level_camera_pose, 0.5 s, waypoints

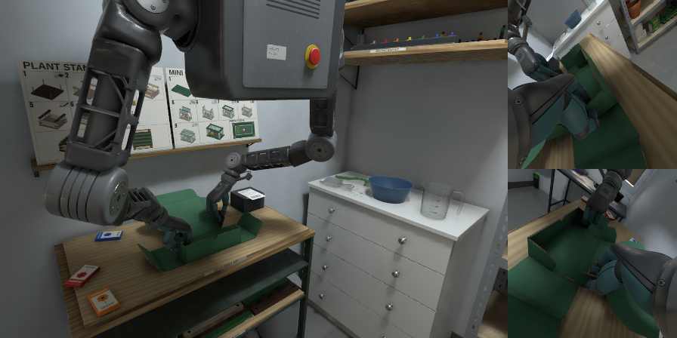R -121 504 1018, 7 100 -1, -78 5 -62, 0, tips 15 40 124, 22 52 125, 4 53 125, -13 53 121. L -233 530 817, -5 100 6, -78 0 -62, 0, tips 19 -37 106, 20 -51 108, 7 -45 63, -10 -43 56. Base. Camera 1446, 1 29 96, 100 -2 0
R470626504507600499422505438000t500500500i500500500m500500500r500500500 L442632454495600506422500438000t500500500i500500500m500500500r500500500 B500500500

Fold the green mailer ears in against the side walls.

R472626502499597524420514441000t505535480i497479489m501488494r501495498 L442634454495600506421500438000t501481488i504519484
